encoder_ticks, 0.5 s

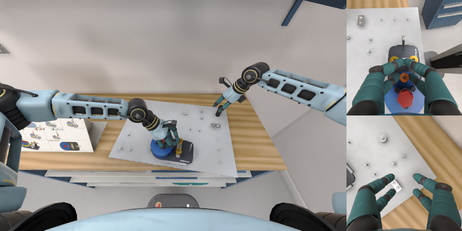R joints 94 57 -100 94 -85 67 -99, 551 -249 143, 20 21 -96, 70 -71 0, 37, tips 19 -27 131, 19 27 131, -19 27 131, -19 -27 131. L joints 96 41 -113 119 -75 41 -126, 360 -1 111, -12 -55 -83, -98 20 1, 0, tips 18 6 130, 19 -7 130, -19 -15 131, -19 16 131. Torso joints 753. Base. Head 0 52. Camera 130 -1 587, 62 0 -78, 0 -100 0
3120,2695,910,3112,1078,2806,919,37,19,-27,131,19,27,131,-19,27,131,-19,-27,131,3145,2511,758,3399,1199,2511,620,0,18,6,130,19,-7,130,-19,-15,131,-19,16,131,753,0,0,2048,2049,2634

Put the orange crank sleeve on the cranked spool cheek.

3120,2695,910,3112,1078,2806,919,37,19,-27,131,19,27,131,-19,28,132,-19,-27,131,3130,2505,749,3390,1185,2498,618,0,18,4,130,19,-3,129,-19,-10,129,-19,11,129,753,0,0,2048,2049,2634
